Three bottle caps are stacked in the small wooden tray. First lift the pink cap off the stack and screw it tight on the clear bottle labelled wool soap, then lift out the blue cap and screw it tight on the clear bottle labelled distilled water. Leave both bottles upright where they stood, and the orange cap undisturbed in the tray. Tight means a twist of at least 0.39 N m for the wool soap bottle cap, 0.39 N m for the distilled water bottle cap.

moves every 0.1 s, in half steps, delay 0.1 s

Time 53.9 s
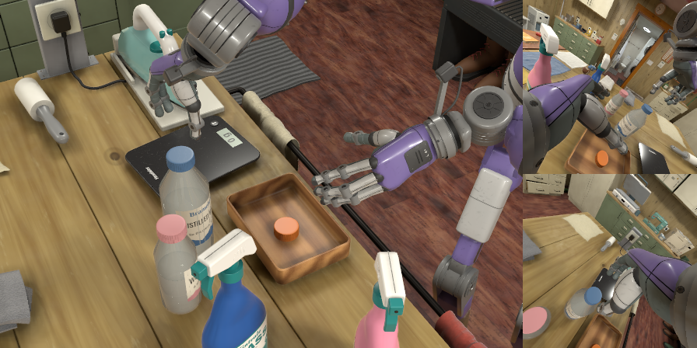C542 R468662460500600501434500575062t515508624i524585625m506586625r490540566e526614504 L525674449419542540545501589096t515512623i521397625m504394626r487394622e641660416

done
